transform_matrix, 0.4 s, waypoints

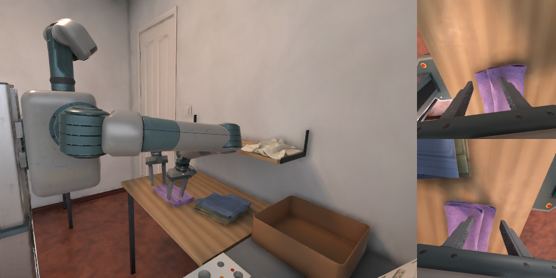R 517 89 56, -4 26 -97, -100 0 5, 68. L 523 299 52, -5 -26 -96, 100 0 -5, 69. Base. Camera -13 -791 564, 64 75 -19, 77 -64 4
right matrix: -0.016 -0.999 -0.044 0.517 -0.966 0.004 0.258 0.089 -0.258 0.046 -0.965 0.056; gripper: 0.068
left matrix: -0.011 0.999 -0.053 0.523 0.966 -0.003 -0.260 0.299 -0.260 -0.054 -0.964 0.052; gripper: 0.069
base: 0.000 0.000 0.000

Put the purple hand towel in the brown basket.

right matrix: -0.005 -1.000 -0.002 0.532 -0.966 0.004 0.258 0.088 -0.258 0.004 -0.966 0.095; gripper: 0.071
left matrix: 0.000 1.000 -0.010 0.526 0.965 -0.003 -0.260 0.299 -0.260 -0.010 -0.965 0.079
